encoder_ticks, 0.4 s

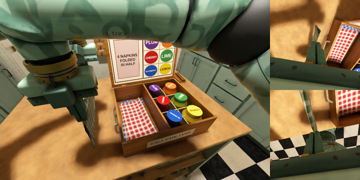R joints 131 -11 -86 83 154 -112 117, 363 135 227, 1 0 -100, 27 -96 0, 2. L joints 129 34 -98 87 152 -121 110, 546 188 225, 1 1 -100, 28 -96 0, 2. Torso joints 231. Base. Head 0 38. Camera 200 0 437, 79 0 -62, 0 -100 0
3539,1924,1074,2996,3796,773,3374,2,3514,2438,930,3033,3774,673,3295,2,231,0,0,2048,2049,2481

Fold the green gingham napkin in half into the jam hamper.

3562,2010,1077,3050,3838,747,3364,0,3533,2342,926,2938,3812,658,3304,0,231,0,0,2048,2051,2481
